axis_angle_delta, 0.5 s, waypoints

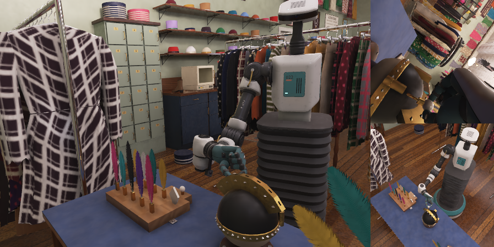R 613 -113 191, 94 33 -9, -33 94 0, 7, tips 15 32 124, 15 63 125, 7 45 62, -10 43 56, -22 42 51. Base. Camera 1302 96 506, -86 -46 -21, -46 89 -5

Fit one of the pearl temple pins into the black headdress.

position: -0.2 0.1 -0.4; rotation: 0.92 0.39 0.00 1.4; gripper: 0.0; thumb: 0.1 0.9 -0.2; index: 0.1 -0.7 -0.2; ring: 0.0 -0.1 0.0; little: 0.0 0.0 0.0
base: 0.0 0.0 0.0
